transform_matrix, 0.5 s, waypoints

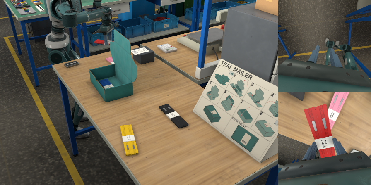R 326 -332 133, 0 -1 -100, -50 -86 1, 53. L 293 267 143, 1 -1 -100, 1 -100 1, 35. Base. Camera 246 -2158 849, 13 84 -53, 99 -17 -1
right matrix: 0.865 -0.502 -0.004 0.326 -0.502 -0.865 -0.008 -0.332 0.001 0.009 -1.000 0.133; gripper: 0.053
left matrix: 1.000 0.011 0.007 0.293 0.011 -1.000 -0.009 0.267 0.007 0.009 -1.000 0.143; gripper: 0.035
base: 0.000 0.000 0.000

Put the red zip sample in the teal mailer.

right matrix: 0.416 -0.909 -0.014 0.227 -0.910 -0.416 -0.007 -0.419 0.001 0.015 -1.000 0.141; gripper: 0.043
left matrix: 1.000 0.011 0.007 0.294 0.011 -1.000 -0.008 0.268 0.007 0.008 -1.000 0.143
